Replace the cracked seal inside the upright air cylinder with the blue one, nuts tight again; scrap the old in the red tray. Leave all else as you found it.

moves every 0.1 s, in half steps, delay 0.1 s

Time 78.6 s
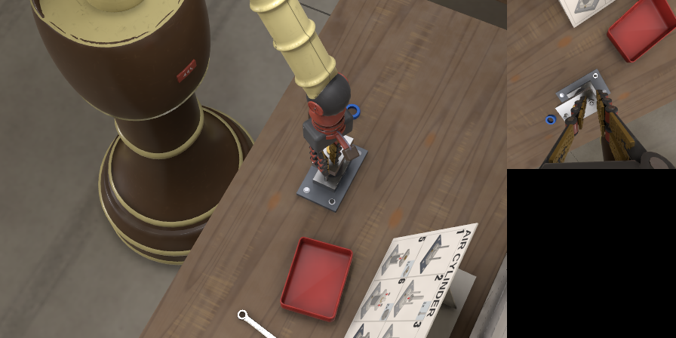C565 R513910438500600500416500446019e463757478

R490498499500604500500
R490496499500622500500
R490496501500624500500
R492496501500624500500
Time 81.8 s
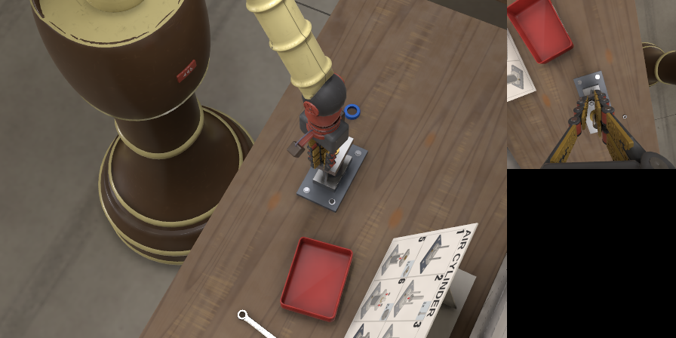C565 R511910438500600500420500560013e462756478

R502496500500376500500
R504496500500376500500
R502496502500382498506
R502496502500406498500
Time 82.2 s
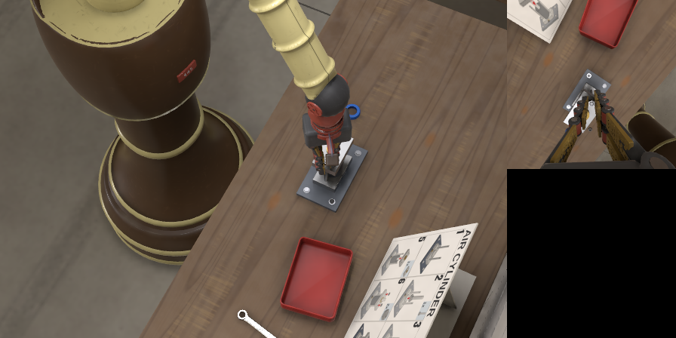C565 R513910437500600500403500476012e462757478

R500496502500438500500
R498496502500468500500
hold
hold
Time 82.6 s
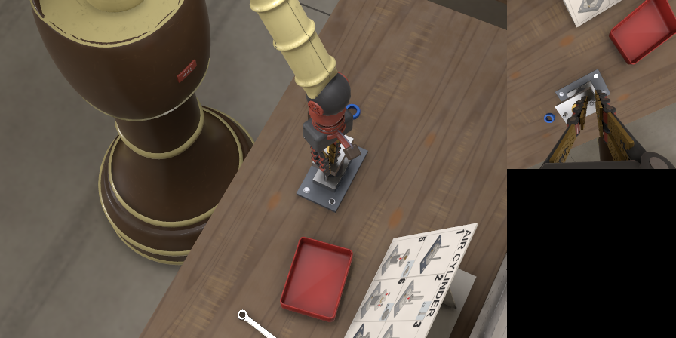C565 R513910438500600500420500440019e463757478

hold
hold
R498498500
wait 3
R496496500500514500500
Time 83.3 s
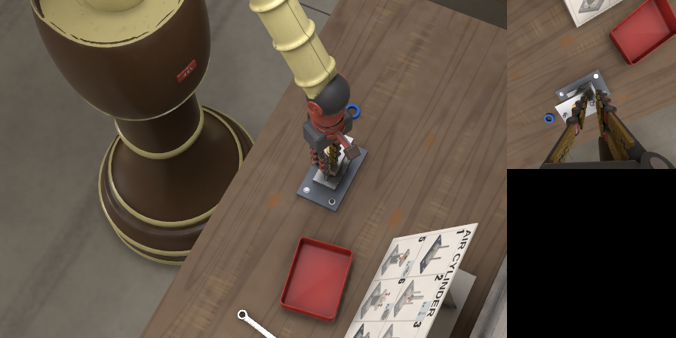C565 R513910438500600500420500440019e462757478

R494496499500534500500
R492496497500570500500
R492496499500604500500
R490498499500620498500
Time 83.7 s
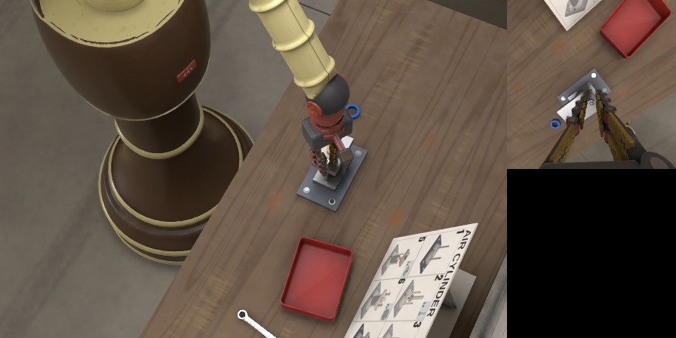C565 R513910438500600500407500463019e462757478

R490498501500624498500
R490496503500624500500
R492496503500618500492
R494498503500594500500
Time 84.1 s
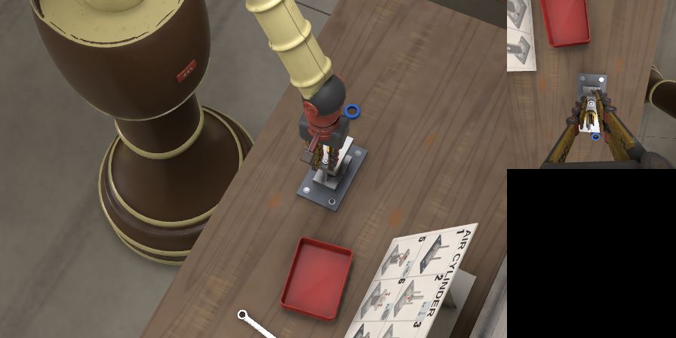C565 R511910438501600500412501548019e461756478

R496498502500560500500
R498496500500516500500
R498496498500478500500
R498496498500432500500
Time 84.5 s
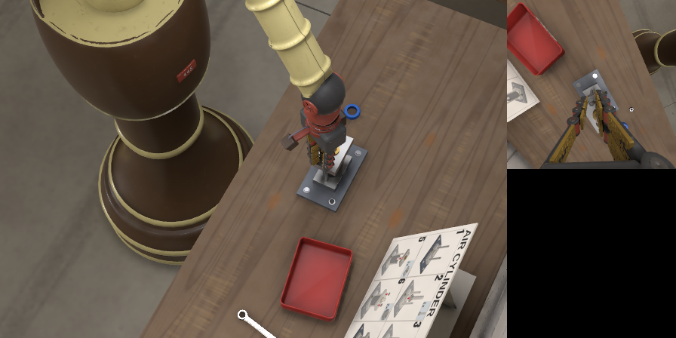C565 R511910438500600500442501582015e461756478

R500496498500396500500
R502496498500380500495
R502496498500376500500
R502496500500376500500
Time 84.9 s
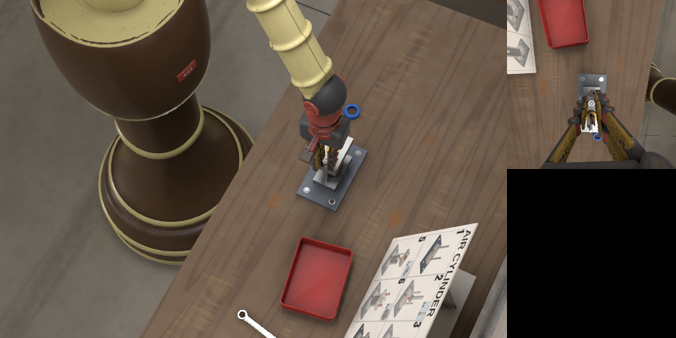C565 R512910438500600500405501531014e462756478

R502496502500382500514
R502496502500406500505
R500496502500440500500
R498496502500484500500
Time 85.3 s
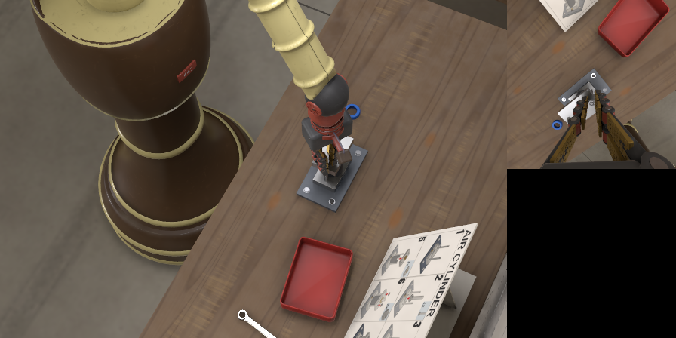C565 R513910438501600500412501452014e462757478

R496496500500522500500
R494496498500568500500
R492498497500604500500
R490498499500620500500
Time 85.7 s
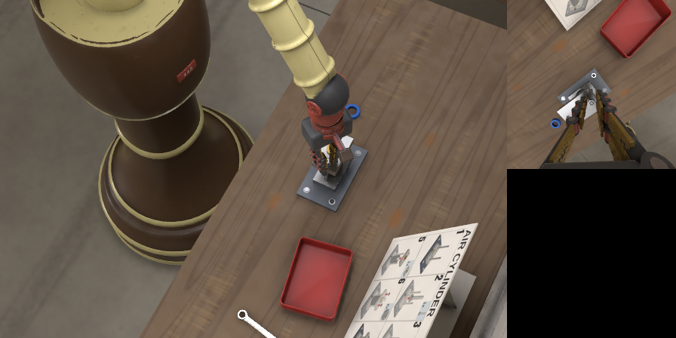C565 R513910438500600500404500472019e462757478

R490496501500624500500
R490496501500624500500
R492496503500618500491
R494498503500594500500
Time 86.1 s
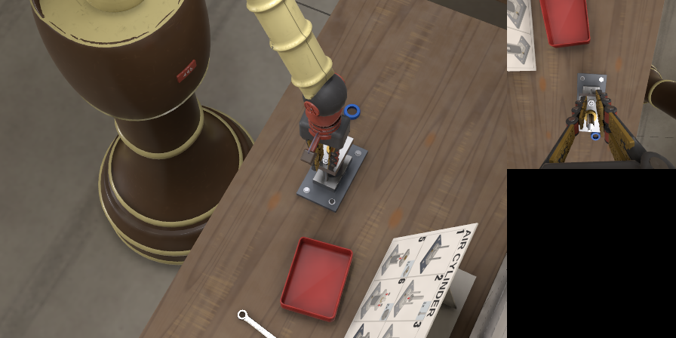C565 R511910438500600500412500548019e462756478

R496496502500560500500
R496498500500518500500
R498496500500478498500
R500496498500432500500
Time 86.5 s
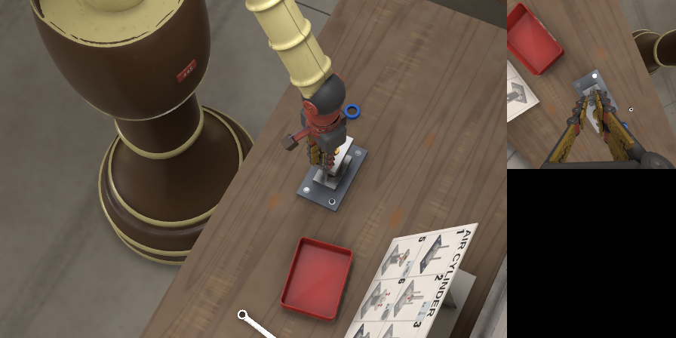C565 R511910438500600500442500582014e461756478

R500496498500396500500
R502496498500378500500
R502496498500376500500
R502496500500376500500
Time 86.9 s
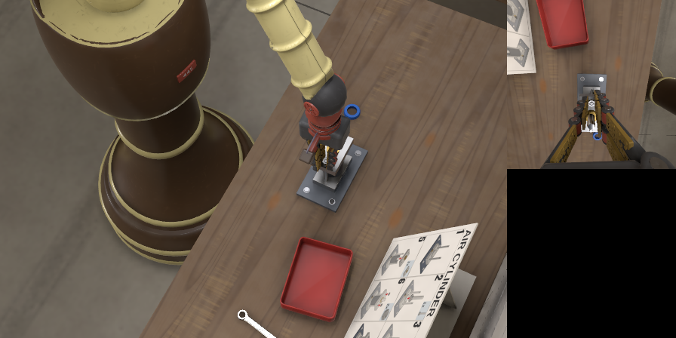C565 R512910438500600500405500531013e462756478

R502496502500382500506
R502496502500406500500
R500496502500440500500
R498496502500482498500
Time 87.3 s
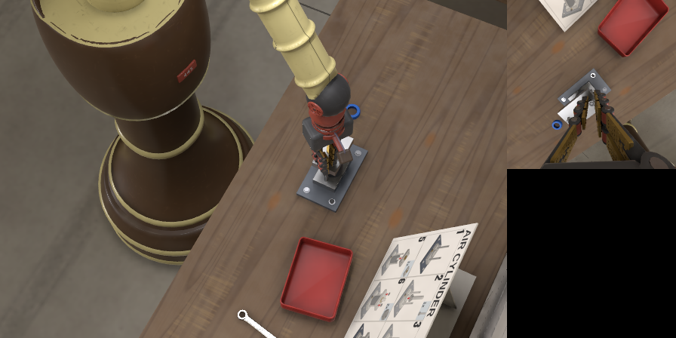C565 R513910438500600500415500448015e462757478

R496496500500522498500
R494498498500568498500
R492498497500604500500
R490496499500622500500
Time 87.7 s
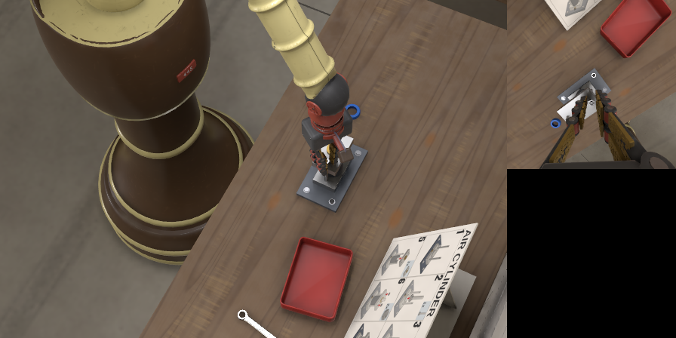C565 R513910438501600500404501472019e462757478

R490496501500624500500
R490496503500624500500
R492498503500618500492
R494496501500594500500
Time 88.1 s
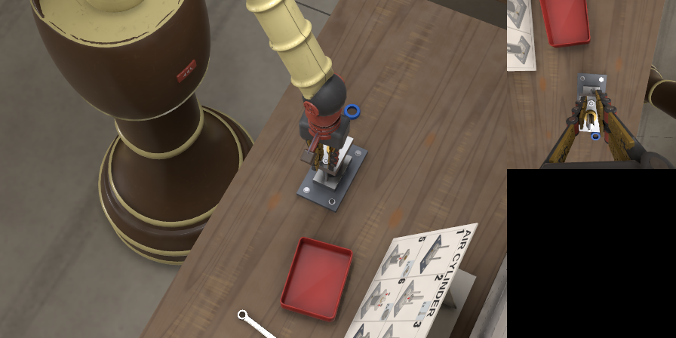C565 R511910438500600500412500548019e461756478

R496498502500560500500
R496496502500516500500
R498498500500478500500
R498496498500432500500
